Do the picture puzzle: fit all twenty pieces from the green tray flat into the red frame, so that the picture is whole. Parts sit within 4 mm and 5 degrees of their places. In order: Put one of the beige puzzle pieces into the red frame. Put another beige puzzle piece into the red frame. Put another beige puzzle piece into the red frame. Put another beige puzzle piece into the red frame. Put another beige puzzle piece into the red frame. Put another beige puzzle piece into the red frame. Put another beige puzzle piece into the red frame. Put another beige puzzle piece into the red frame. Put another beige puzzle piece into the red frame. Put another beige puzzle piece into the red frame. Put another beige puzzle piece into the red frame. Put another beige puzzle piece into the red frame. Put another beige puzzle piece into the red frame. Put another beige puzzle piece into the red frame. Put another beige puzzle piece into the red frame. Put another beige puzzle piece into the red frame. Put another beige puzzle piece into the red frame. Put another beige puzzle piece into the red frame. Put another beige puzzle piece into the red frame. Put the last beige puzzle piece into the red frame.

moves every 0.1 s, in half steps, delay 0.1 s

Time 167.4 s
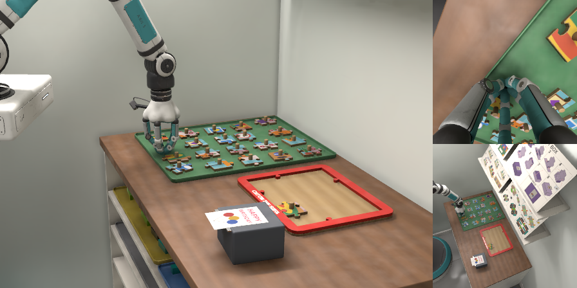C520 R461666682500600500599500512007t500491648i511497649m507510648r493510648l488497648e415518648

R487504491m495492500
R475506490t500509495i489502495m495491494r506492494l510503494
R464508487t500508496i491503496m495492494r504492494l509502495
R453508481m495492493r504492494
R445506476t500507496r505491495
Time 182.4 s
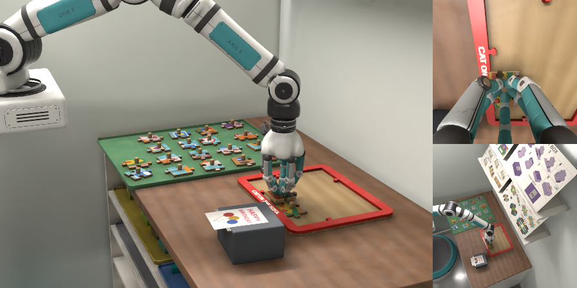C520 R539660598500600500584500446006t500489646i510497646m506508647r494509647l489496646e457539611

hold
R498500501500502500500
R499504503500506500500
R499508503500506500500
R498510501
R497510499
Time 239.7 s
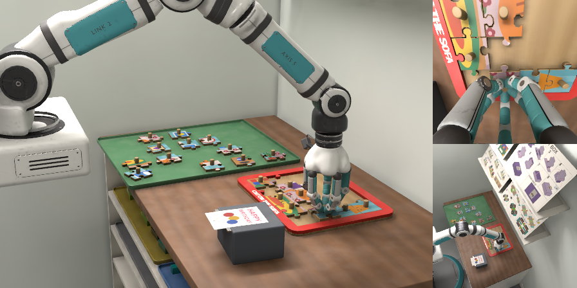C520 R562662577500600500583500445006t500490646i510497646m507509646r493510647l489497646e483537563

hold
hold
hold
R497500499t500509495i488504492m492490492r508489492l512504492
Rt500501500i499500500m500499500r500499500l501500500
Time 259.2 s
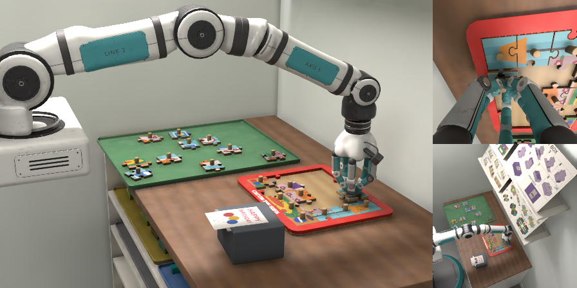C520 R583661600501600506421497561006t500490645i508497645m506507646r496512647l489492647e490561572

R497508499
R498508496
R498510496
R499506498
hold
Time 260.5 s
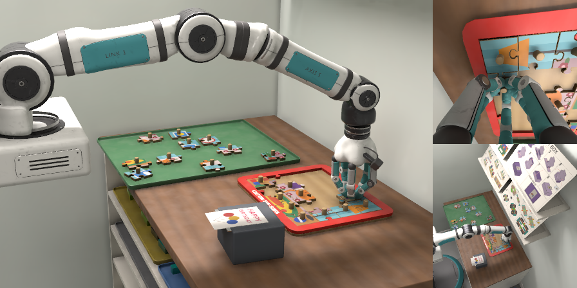C520 R583664600501600506421497561011t500487646i510496645m507510647r494514647l487492647e490563572

Rt500493500i507498501m505506500r496504500l494500500
Rt500490501i511497502m506508501r493506500l491500500
Rt500488501i513496502m507510501r492507500l489499500
Ri511497501m506508501r493506500l491499500
Rt500495500
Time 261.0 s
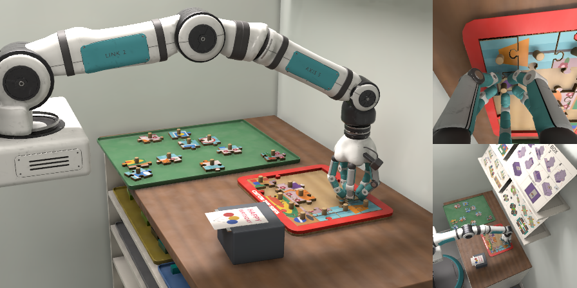C520 R583664600501600506421497561033t500475646i522493646m514519647r487520646l477492646e490563572

Ri505498500m502503500
hold
Ri503499500
R497488499i501500501
R497478499i500500501
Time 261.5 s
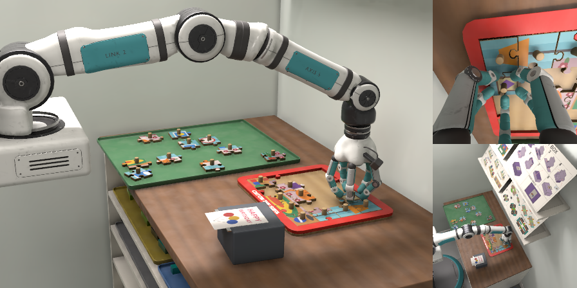C520 R583663600501600506421497561041t500472646i528491646m517523647r483523647l473491647e490563572

R499472498494500501500
R499474498488500504500i499500500
R498482501490500503500
hold
hold
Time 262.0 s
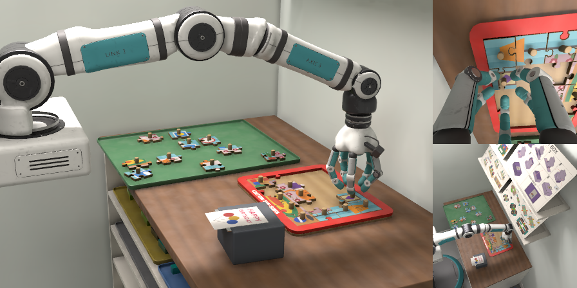C520 R583658600500600500421500561041t500472646i528491647m517523647r483523647l473491647e490562574

hold
R496494500500504500500t500503501i496501500m498497500r502497500l503502500
R490486503500510500500t500504501i494502500m497496500r503496500l505502500
R475482513500516500500t500505500m497496500r503496500
R456480524502524499500t500506500i494502500m497496500r503496500l505502500
R435484535500528500500t500503499i496501499m498497499r502497499l503501499
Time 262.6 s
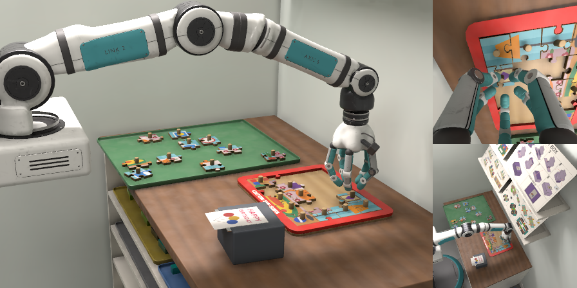C520 R581656601500600500425500566033t500476647i523492647m515520647r486520647l477493647e489558574

R418490546500528500500t500508496i489504494m493491495r506491495l511503495
R408496553500528500500t500501500i499501500m498498500r501498500l502501500
R406498554500530500500t500504499i494502498m496495498r503495498l506502498
R405498552500530500500t500507497i490503495m494492495r506492495l509503495
R407498551501530502500t500499500i501500500m500500501r500501500l499500500
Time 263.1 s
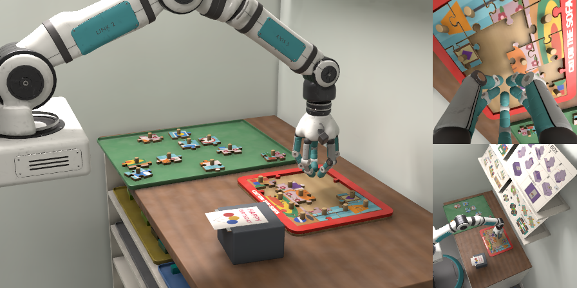C520 R559654614500600500446500584020t500482646i516495645m510514645r490514645l483495645e479538580

R407498551501528502500t500496502i506498503m504505503r497505503l495498503
R407498551501528502500
R408498553500530500500
R410498552500530500500r499501501
R407498551501528502500
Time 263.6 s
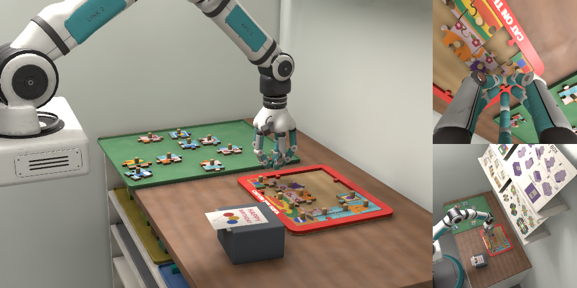C520 R535655628501600500470500596023t500481646i518494646m512516646r489516646l482494646e467526587

R407496551501528502500l499500500
R407498551501530502500
R407498551501530502500
R407498551500530500500
R408498553500528500500
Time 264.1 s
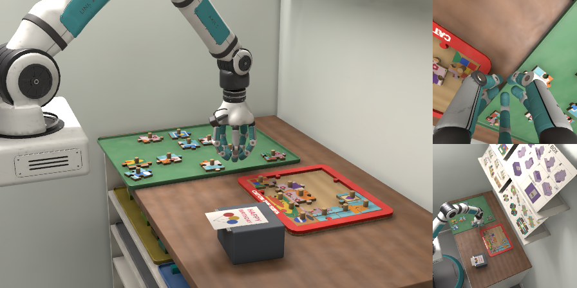C520 R510655643500600500497500600024t500480647i518494647m512516647r488516647l481494646e456520594

R410498552501528502500
R410496552501530502500
R407498551501530502500
R407498551502528499500
R413500546500528500500
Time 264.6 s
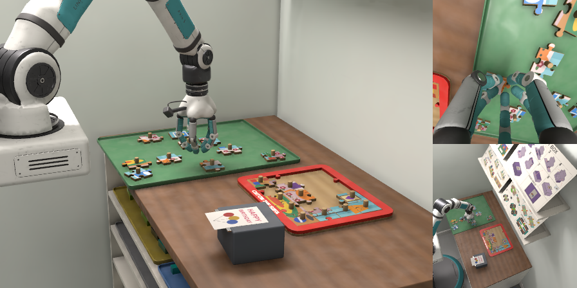C520 R485654657500600500525500597024t500480647i518494647m512516647r488516647l481494646e444517601

R424504540501526502500
R444512530501520502500
R465516520503514501500
R482512509503508501500
R492506502500504500500
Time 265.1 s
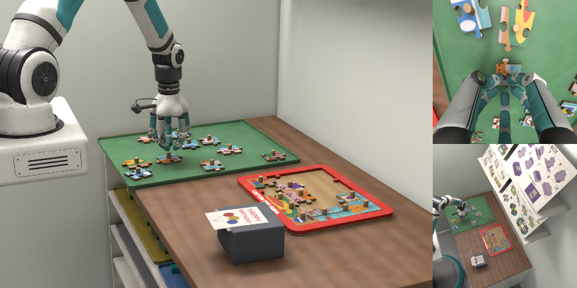C520 R468657667500600500544500590024t500480647i518494647m512516647r488516647l481494646e436518607

hold
hold
hold
R498510496t500503500i497501500m498497500r502497500l503501500
R499532498t500505500i495501500m497496500r503496500l504501500
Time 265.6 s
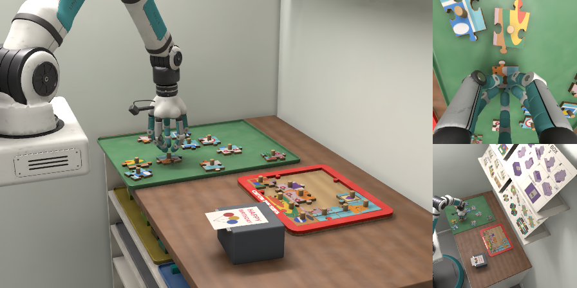C520 R467658668500600500546500589024t500480647i518494647m512516647r488516647l481494646e436519608

R499536498t500505500i495502500m497496500r503496500l504501500
Rt500505500i495502500m497496500r503495500l505501500
Rt500505500i495502500m497496500r503495500l505502500
Rt500505500i495502500m497496500r503495500l505502500
Ri494502500m496495500r501498500l505502500
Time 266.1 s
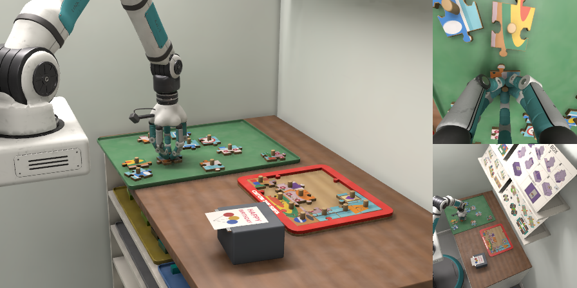C520 R467664668500600500546500589011t500487647i513496647m508511647r492511647l487495647e437522611

Rt500500499i499500499m499499499r501499499l506502499
R499496498t500507495i489503493m494491493r507491493l509503494
R499490498t500514492i481506487m489484487r513483487l518506488
R504474496500504500500t500519489i474508481m484479482r516478481l524508481
R513456489500512500500l523507483
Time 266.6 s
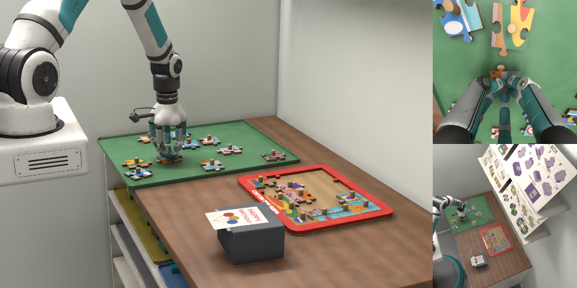C520 R467663668500600500546500589007t500489646i511496647m507509647r493509647l489497647e437521610

R534454474500522500500t500517489m485480483r516479482
R560464454500530500500i476508482
R580478440500536500500
R587490436500538500500
R587498436500540500500
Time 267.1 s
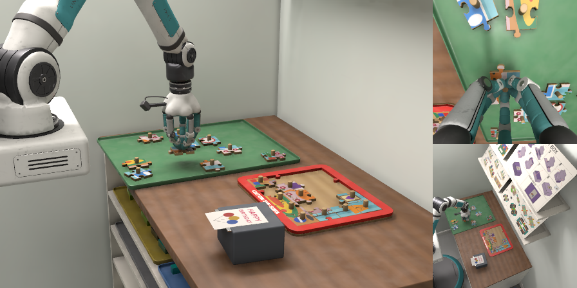C520 R479654660500600500564500577006t500490646i510497647m507509647r493509647l490497646e441516602

R587498436500540500500
R587498436500538500500
R587498436499538498500
R587498436499538498500
R585496437499538498500
